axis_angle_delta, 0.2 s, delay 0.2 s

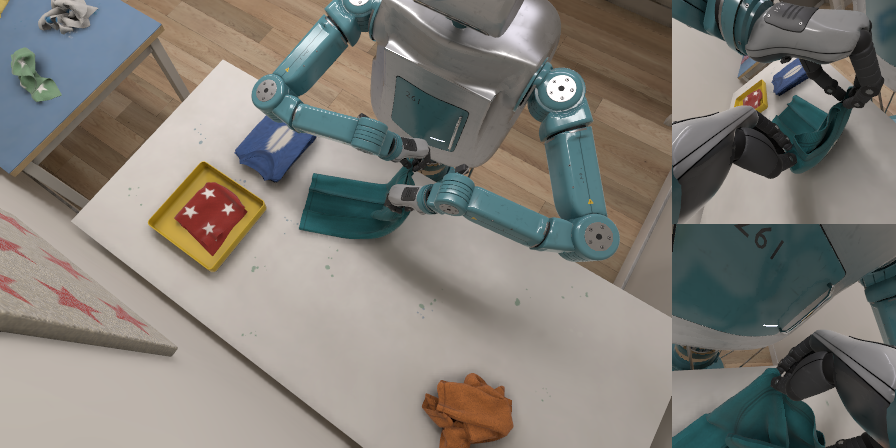R 251 31 178, -1 8 -100, -70 71 6, 0, tips 17 42 123, 21 57 125, 4 55 125. L 362 79 179, -6 5 -100, -24 97 6, 0, tips 17 -41 123, 21 -56 125, 4 -56 124. Base. Camera 775 211 1196, -26 -23 -94, -57 82 -5

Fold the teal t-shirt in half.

right position: 0.3 -0.3 0.0; rotation: 0.73 0.08 -0.68 0.3; thumb: 0.0 1.5 -0.6; index: 0.0 -1.3 -0.5; middle: 0.1 -0.4 -0.2
left position: 0.3 -0.3 0.0; rotation: 0.94 0.34 0.00 0.3; thumb: 0.0 -1.4 -0.6; index: -0.1 1.2 -0.5; middle: 0.0 0.3 -0.1
